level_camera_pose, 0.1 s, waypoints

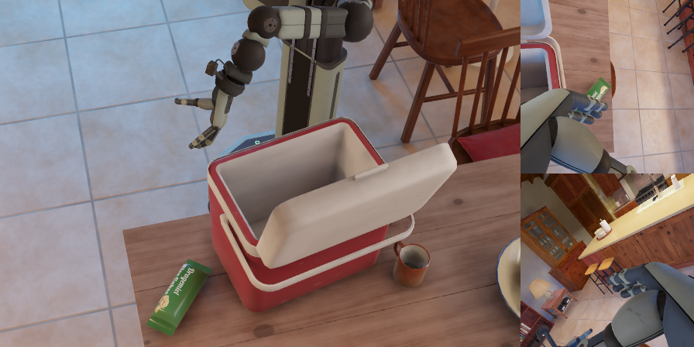R -134 968 1436, 38 10 -92, -92 16 -36, 81, tips 13 -10 103, 18 89 104, 3 90 105, -11 90 102. L -108 1223 1107, -89 46 3, -34 -69 64, 81, tips 13 10 103, 18 -89 104, 3 -89 105, -11 -90 102. Camera 1727, 3 78 62, 100 -4 0
R466742609538510408408516464081t500500500i500500500m500500500r500500500 L473806527411546503466431564081t500500500i500500500m500500500r500500500

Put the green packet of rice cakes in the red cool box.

R467742609538510408408516464081 L466807525414550494453425546081
